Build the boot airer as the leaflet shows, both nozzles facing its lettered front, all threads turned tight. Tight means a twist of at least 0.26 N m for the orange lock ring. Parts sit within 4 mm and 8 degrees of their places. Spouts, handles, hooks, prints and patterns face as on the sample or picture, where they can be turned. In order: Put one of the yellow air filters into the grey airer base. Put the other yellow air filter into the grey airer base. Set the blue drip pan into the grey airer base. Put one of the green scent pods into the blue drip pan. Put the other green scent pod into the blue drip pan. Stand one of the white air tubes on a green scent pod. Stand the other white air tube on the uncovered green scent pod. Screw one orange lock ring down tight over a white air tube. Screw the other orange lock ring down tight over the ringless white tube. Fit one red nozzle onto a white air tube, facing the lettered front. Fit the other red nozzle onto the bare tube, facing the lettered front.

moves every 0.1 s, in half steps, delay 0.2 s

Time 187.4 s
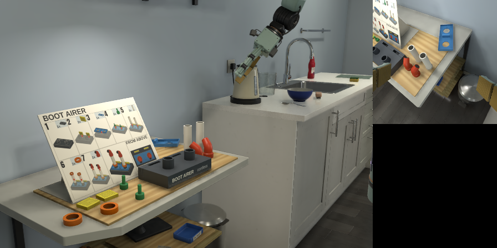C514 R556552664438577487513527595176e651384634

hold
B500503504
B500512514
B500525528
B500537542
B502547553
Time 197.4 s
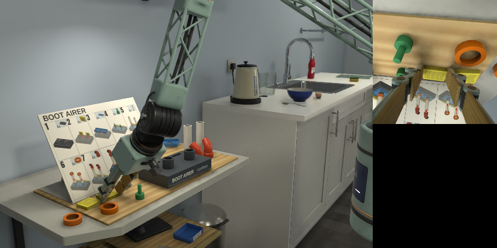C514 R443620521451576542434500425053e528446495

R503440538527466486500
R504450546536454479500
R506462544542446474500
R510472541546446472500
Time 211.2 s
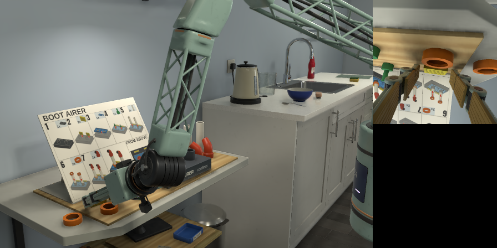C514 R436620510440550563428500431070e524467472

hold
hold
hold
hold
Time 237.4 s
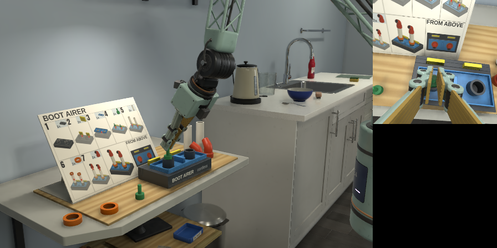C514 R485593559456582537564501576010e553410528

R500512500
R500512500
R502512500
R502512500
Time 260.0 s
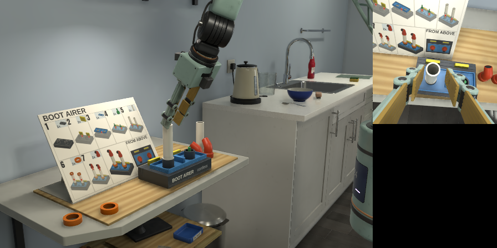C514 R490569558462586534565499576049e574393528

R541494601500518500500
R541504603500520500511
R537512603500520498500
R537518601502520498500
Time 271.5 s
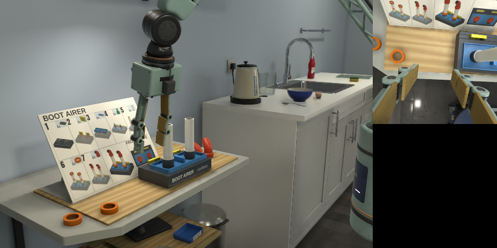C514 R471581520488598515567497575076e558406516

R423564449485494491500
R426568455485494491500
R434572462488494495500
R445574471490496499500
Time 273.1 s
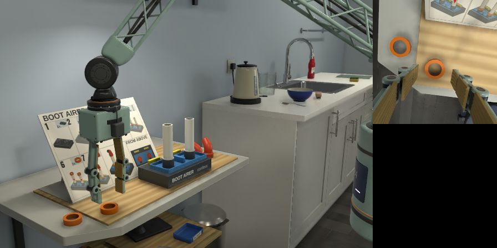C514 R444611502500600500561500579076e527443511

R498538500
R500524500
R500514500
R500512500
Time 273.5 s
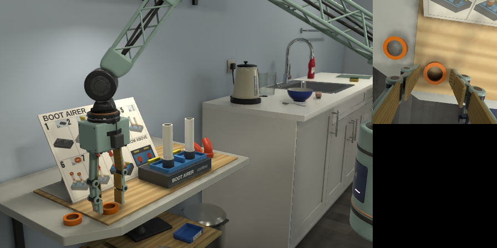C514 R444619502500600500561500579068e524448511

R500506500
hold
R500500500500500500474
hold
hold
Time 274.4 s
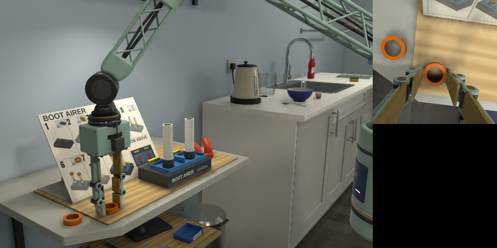C514 R444621502500600500561500579051e523449511

hold
hold
R500500500500500500490
hold
hold
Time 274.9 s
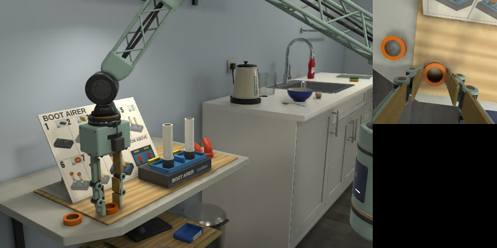C514 R444621502500600500561500579050e523449511

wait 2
R502476502
R506450503
R521424512
R536416521500498498500
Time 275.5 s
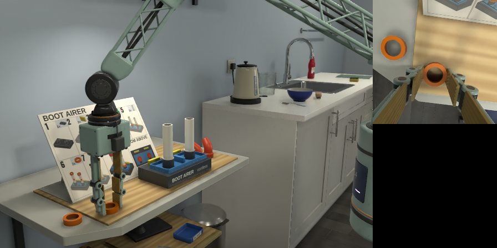C514 R444620502500600500561500579050e524448511

R551410532500494496500
R558412539500494496500
R558418545500494496500
R559422551500494496500
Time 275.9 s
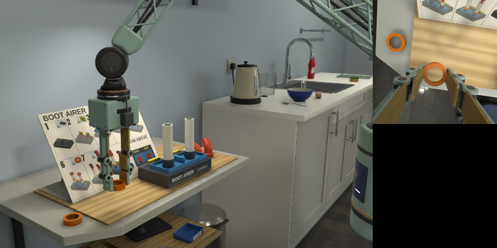C514 R451602506498600500560501580050e534432515

R560426559501492494500
R558428565501492494500
R554432569502494496500
R553434574502494496500
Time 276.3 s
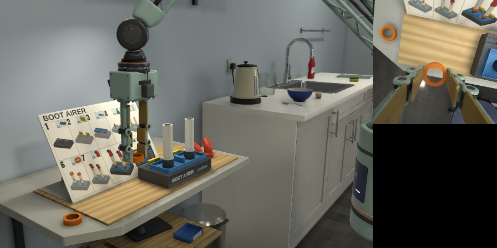C514 R462587515498600499556502583050e548415522

R549438580502492496500
R544444586502492496500
R541454593502494496500
R537466595502494496500
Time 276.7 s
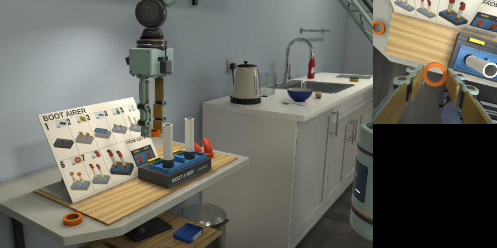C514 R475570533498600499551502586050e561403531

R526488592
R517512581504496496500
R509530553
R502534526
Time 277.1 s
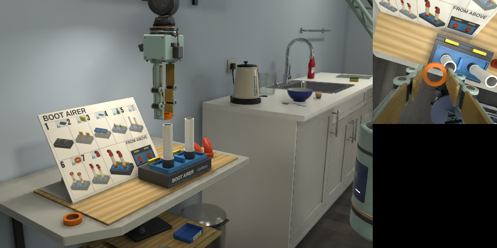C514 R483563553499600498548502588050e569397542

R501524508
hold
hold
hold
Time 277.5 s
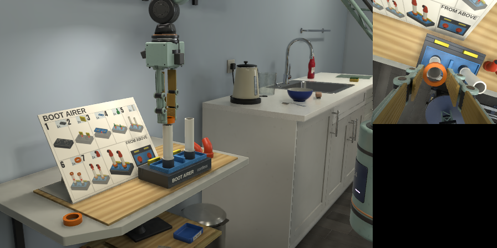C514 R484569560501600499547500588050e566400546

hold
R500502498
R502502496500500502500
R502506498
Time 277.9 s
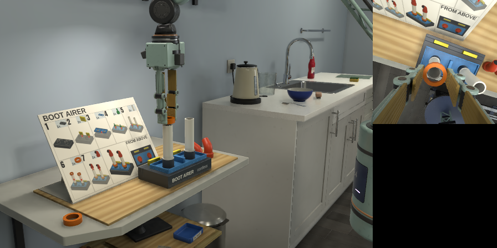C514 R484569560501600500546500589050e566400546

R502508500
R498512500
R498512500
R500512500
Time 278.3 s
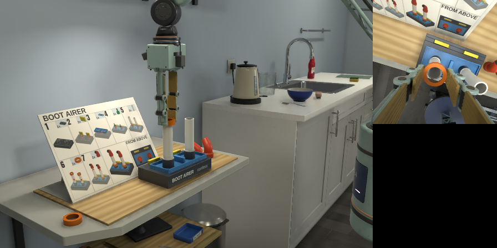C514 R485570560500600500546500589050e566400545

R500512500
R500510500
R500510500
R500512500
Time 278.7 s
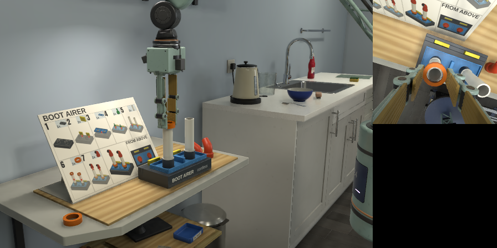C514 R484573560500600500546500589050e564402546

R500510500
hold
hold
hold
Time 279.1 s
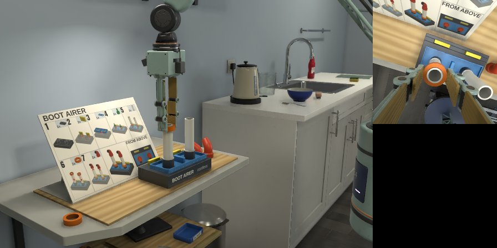C514 R484575560500600500546500589050e563403546

hold
R500512500
R500524500
R500540500
R500552500
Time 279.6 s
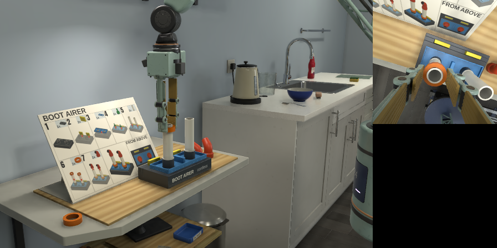C514 R484576560500600500546500589050e562403546

R500566500
R500570500
R500558500
R500544500
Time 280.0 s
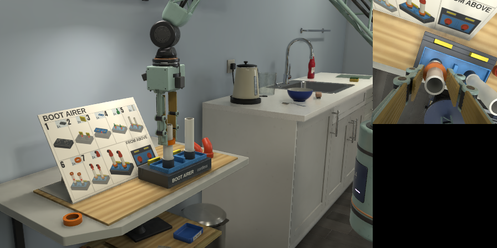C514 R484589560500600500546500589050e556409547

R502530498
R500520500
R500514500
R500514500
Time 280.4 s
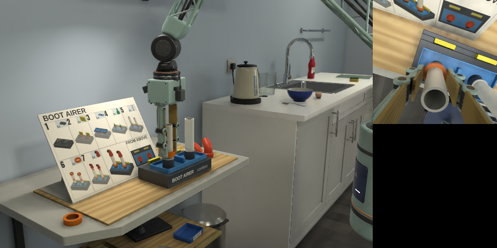C514 R484598560500600500546500589050e550415548

R500514500
R500512500
R500506500
hold
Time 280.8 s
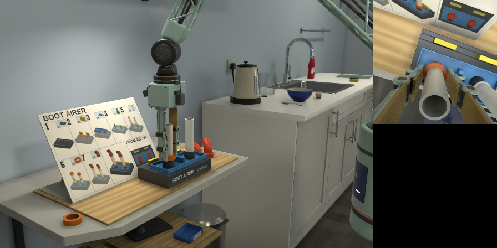C514 R484601560500600500546500589050e548417549

hold
R500502500500534500500
R500504500500568500500
R500504500500580500500
R500504500500580500500
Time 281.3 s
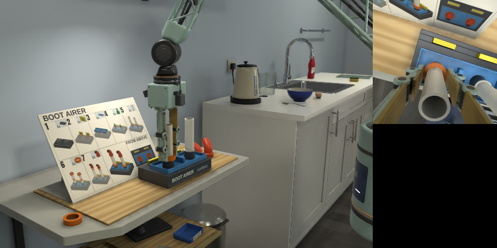C514 R485601560500600500555500583050e547417549

R500504500498580500500
R500504500498580500500
R500504500500580500500
R500504500500580500500
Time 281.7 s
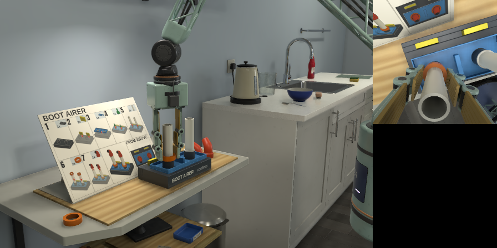C514 R485601560500600500593500537050e547417549

R500504500498580500500
R500504500500580500500
R500504500500580500500
R500504500498582500500
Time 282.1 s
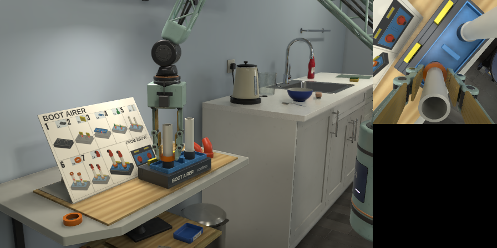C514 R484601560500600500597500478050e547417549

R500504500500582500500
R498504500500580500500
R500504500498580500500
R498504500498580500500
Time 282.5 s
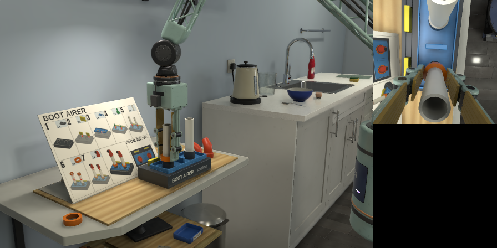C514 R484601560500600500567500426050e547417548

R500504500500580500500
R500504500500580500500
R500504500498580500500
R500504500500582500500
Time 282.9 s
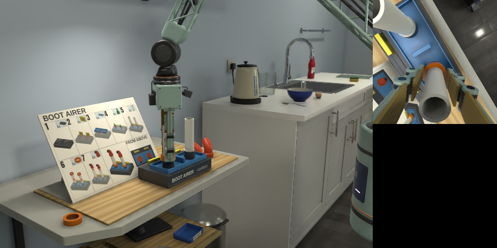C514 R484601560500600500513500401050e547417548

R500504500500580500500
R500504500498580500500
R500504500500580500500
R500504500500580500500
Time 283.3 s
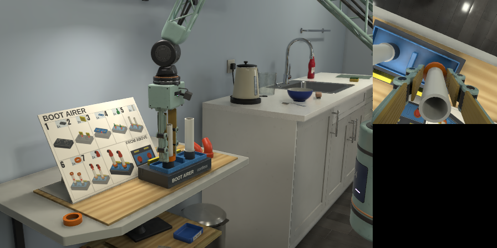C514 R484601560500600500454500411050e547418549

R500504500498582500500
R500504500500582500500
R500504500500580500500
R500504500500580500500
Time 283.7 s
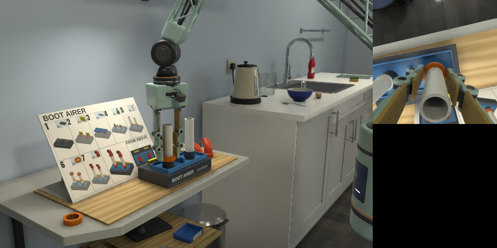C514 R484602560500600500411500454050e547418549

R500504500500580500500
R500504500500580500500
R500504500500580500500
R500504500500580500500
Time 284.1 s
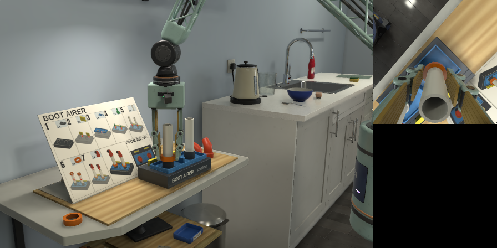C514 R484602560500600500401500513050e547418549

R500504500500582500500
R500504500500580500500
R500504500500580500500
R500504500500580500500
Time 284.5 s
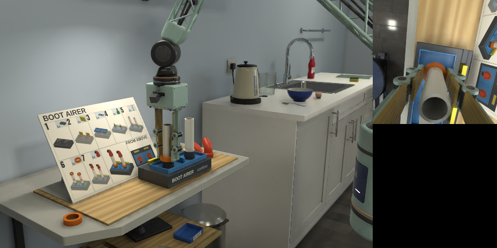C514 R484602560500600500426500568050e547418549

R500504500500580500500
R500504500500570500512
R500504500500540500500
R500504500500514500500
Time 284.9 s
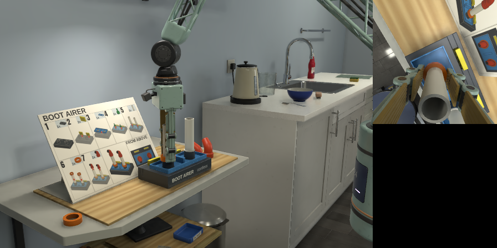C514 R484602560500600500478500597050e547418549

hold
R500500500500490500500
R500500500500458500500
R500500500500430500500
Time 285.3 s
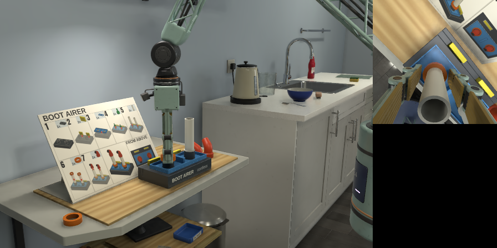C514 R484602560500600500496500600062e547418549

R500500500500420500500
R500498500500420500500
R500500500500420500500
R500500500500420500500
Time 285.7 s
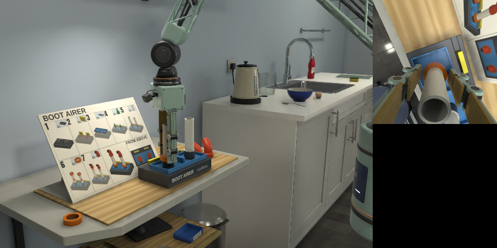C514 R485602560500600500453500588062e547418549

R500500500500420500500
R500500500500420500500
R500500500500422500500
R500500500500420500500
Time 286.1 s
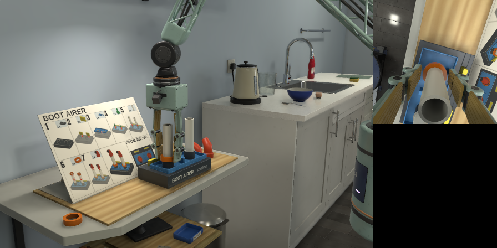C514 R484602560500600500411500545062e547418549

R500500500500420500500
R500500500500420500500
R500500500500420500500
R500498500500420500500
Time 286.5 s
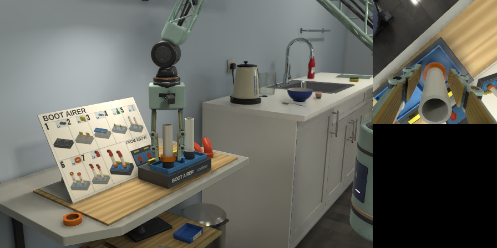C514 R484602560500600500401500486062e547418549

R500498500500422500500
R500500500500422500500
R500500500500420500500
R500500500500420500500
